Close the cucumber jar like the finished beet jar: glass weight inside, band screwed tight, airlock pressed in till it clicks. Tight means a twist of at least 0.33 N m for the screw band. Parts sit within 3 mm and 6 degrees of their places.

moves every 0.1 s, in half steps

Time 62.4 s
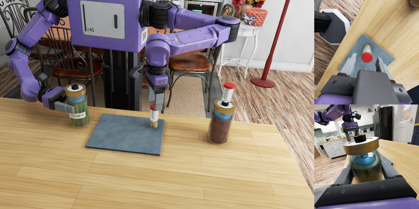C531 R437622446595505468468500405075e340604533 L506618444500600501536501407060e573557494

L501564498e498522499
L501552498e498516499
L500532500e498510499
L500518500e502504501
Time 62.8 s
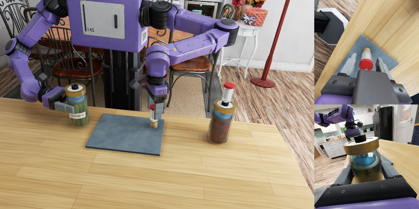C531 R437622446595505468468500405075e340604533 L506627444500600501536501407060e573560493

hold
L500502500498500499463
hold
hold
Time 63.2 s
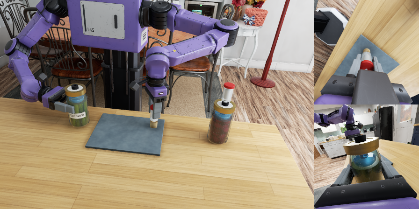C531 R437622446595505468468500405075e340604533 L506628444500600500536500407033e573560493

hold
hold
hold
L500478500
L498454499
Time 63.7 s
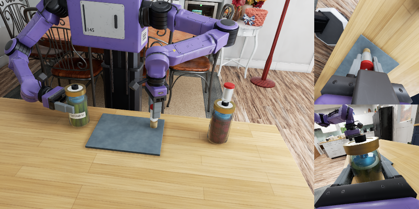C531 R437622446595505468468500405075e340604533 L506627444501600500536500407033e572560493

L490422500
L474400501
L446392503
L419396503502500501500
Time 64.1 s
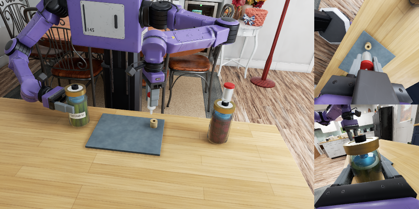C531 R437622446595505468468500405075e340604533 L502613444500600500536500407033e572557492

L393408505
L378422506
L368434506e416484401
L362444507e402482400
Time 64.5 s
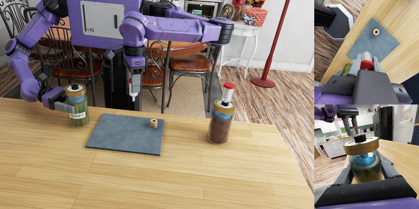C531 R437622446595505468468500405075e340604533 L484601445500600500536500407033e563555479

L358450506e390478407
L357452508e384470415
L357454508e375468423
L357454508e374466435
